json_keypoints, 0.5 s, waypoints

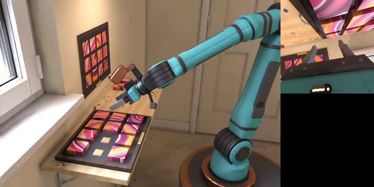R 601 99 915, 79 -16 -60, 20 98 0, 72. Camera 495 991 1372, 1 -91 -42, -100 -1 0
{"arm": {"points": [506.9, 118.4, 986.1, 592.2, 54.3, 914.5, 610.5, 144.4, 914.8]}}

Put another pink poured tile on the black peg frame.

{"arm": {"points": [500.5, -25.2, 987.7, 588.6, -87.2, 917.6, 604.5, 3.3, 917.8]}}
